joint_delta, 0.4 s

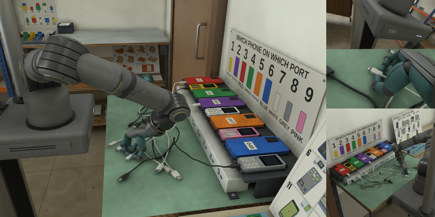R joints 69 65 59 104 136 -91 66, 300 -132 -2, -26 -27 -93, -72 70 0, 3, tips 15 27 90, 15 48 92, 6 36 58. Torso joints 565. Base. Camera 297 -776 502, 14 88 -46, 99 -15 1

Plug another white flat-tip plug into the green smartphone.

R497484516508510488499497t501505499i501495498m500500498 B500500500
